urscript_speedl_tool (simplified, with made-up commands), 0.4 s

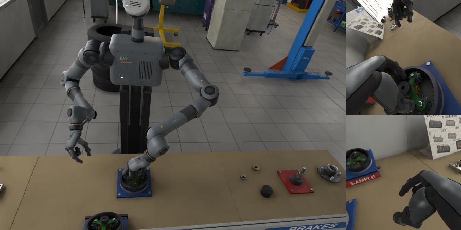R -320 921 770, 57 77 -28, -54 9 -84, 23, tips 17 19 124, 26 73 125, 6 44 75, -13 41 67. L -66 961 726, 0 100 0, 95 0 31, 52, tips 17 -13 124, 27 -81 125, 6 -81 124, -13 -40 67. Base. Camera 1034, 8 62 78, 99 -13 0

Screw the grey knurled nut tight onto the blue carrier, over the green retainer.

right: speedl(in_tool([0.000, 0.000, 0.000, 0.00, 0.00, 0.00]), a=5)
right: rq_move(194)
right: set_thumb([0.000, 0.000, 0.000])
right: set_index([0.000, 0.000, 0.000])
right: set_middle([0.000, 0.000, 0.000])
right: set_ring([0.000, 0.000, 0.000])
left: speedl(in_tool([0.001, 0.003, -0.045, 0.00, 0.00, 0.00]), a=5)
left: rq_move(96)
left: set_thumb([0.000, 0.000, 0.000])
left: set_index([0.000, 0.000, 0.000])
left: set_middle([0.000, 0.000, 0.000])
left: set_ring([0.000, 0.000, 0.000])
set_base([0.000, 0.000, 0.000])
